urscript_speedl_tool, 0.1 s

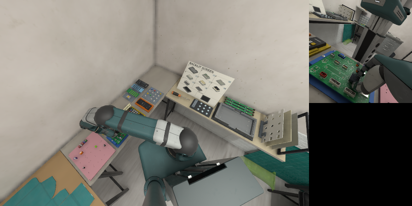R -317 841 250, 16 96 23, 81 0 -59, 13, tips 15 27 124, 15 66 126, 6 44 67. Base. Camera 1684, 0 84 54, 100 0 0

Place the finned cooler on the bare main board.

speedl(in_tool([-0.002, -0.002, 0.008, 0.01, 0.04, 0.05]), a=5)
rq_move(255)
set_thumb([0.000, 0.000, 0.000])
set_index([0.000, 0.000, 0.000])
set_middle([0.000, 0.000, 0.000])
set_base([0.000, 0.000, 0.00])
